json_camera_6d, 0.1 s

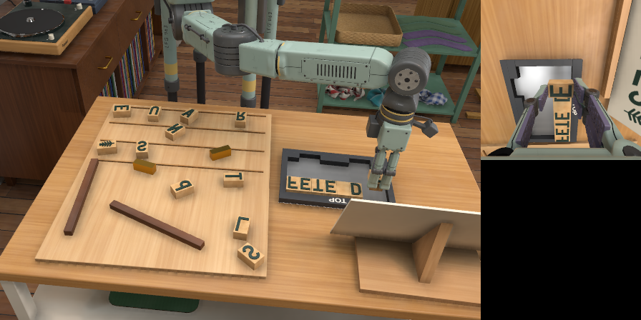R 296 27 998, -4 77 64, -13 63 -76, 44. Base. Camera 728, 3 -77 -64
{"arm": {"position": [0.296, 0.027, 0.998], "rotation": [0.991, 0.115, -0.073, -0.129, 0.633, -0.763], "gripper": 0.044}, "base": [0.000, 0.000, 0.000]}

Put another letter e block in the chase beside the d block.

{"arm": {"position": [0.299, 0.034, 1.005], "rotation": [0.992, 0.104, -0.066, -0.117, 0.630, -0.767], "gripper": 0.038}, "base": [0.000, 0.000, 0.000]}
